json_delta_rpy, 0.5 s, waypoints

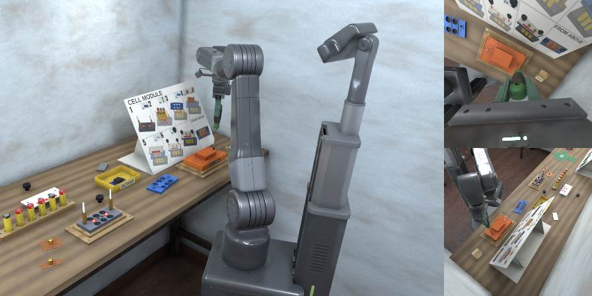R 262 -495 1030, 1 1 -100, 13 -99 -1, 31. Base. Camera 15 1059 1587, 12 -90 -41, -98 -17 8

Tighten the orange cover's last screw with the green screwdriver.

{"arm": {"position": {"x": -2.1, "y": -1.3, "z": -2.7}, "rotation": {"roll": -0.3, "pitch": 0.5, "yaw": -21.2}, "grip": 0.20}, "base": {"forward": -0.4, "left": 0.0, "turn_left": 0.0}}
